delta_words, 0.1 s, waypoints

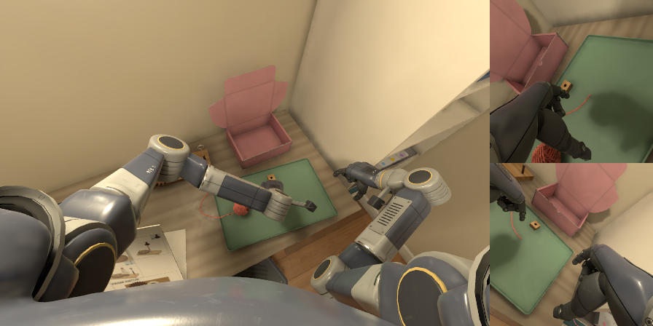R 345 623 267, 0 100 0, -49 0 87, 57, tips 15 -3 124, 15 96 126, 6 43 74, -10 40 66, -21 39 60. L 110 719 248, -2 99 -10, -14 -11 -98, 68, tips 15 9 124, 16 -104 124, 5 -45 83, -11 -40 80, -21 -39 82. Base. Head 6 60. Camera 798, 0 87 50, 100 0 0

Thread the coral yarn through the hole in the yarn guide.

R left 1 tipaway 0 open 1t500500500i500500500m500501499r500500500l500500500 L right 0 tipaway 0 open 3t500504500i500498500m501501492r501500486l500500481 B500500499 E496500
